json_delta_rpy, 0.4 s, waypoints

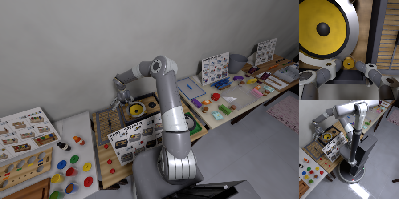R 654 140 156, 1 0 -100, -4 100 0, 29, tips 0 -29 176, 30 123 159, 0 24 178, -30 124 157. Base. Camera 13 132 941, 61 -21 -77, -32 -95 0

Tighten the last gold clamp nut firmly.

{"arm": {"position": {"x": -1.4, "y": 0.2, "z": -2.1}, "rotation": {"roll": -0.4, "pitch": 0.1, "yaw": 15.5}, "grip": 0.22, "thumb": {"thumb_x": 0.0, "thumb_y": -0.7, "thumb_z": -0.1}, "index": {"index_x": 0.0, "index_y": 2.4, "index_z": -1.8}, "middle": {"middle_x": 0.0, "middle_y": 4.2, "middle_z": 1.1}, "ring": {"ring_x": 0.0, "ring_y": 0.8, "ring_z": -0.2}}, "base": {"forward": 0.1, "left": 0.0, "turn_left": 0.0}}
